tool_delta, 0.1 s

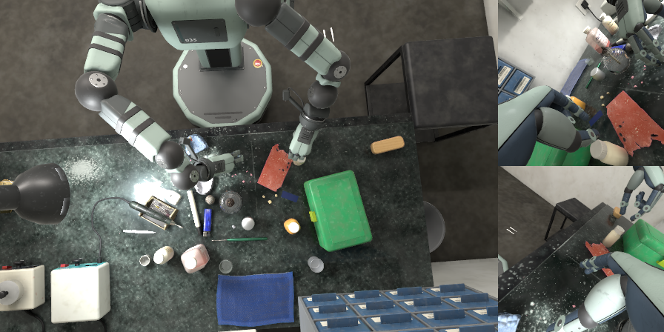R -85 980 128, -8 95 30, 99 6 9, 81, tips 12 -11 103, 20 89 104, 5 90 106, -9 33 55. L 121 912 132, -6 98 -17, 31 18 93, 8, tips 13 -25 105, 13 -54 105, 5 -36 63, -9 -34 56. Camera 1036, -1 100 10, 100 1 0

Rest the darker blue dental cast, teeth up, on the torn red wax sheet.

R516464503507499485500t501500500i501500500m500500500r500500500 L500500500500500500499t500500500i500500500m500500500r500500500
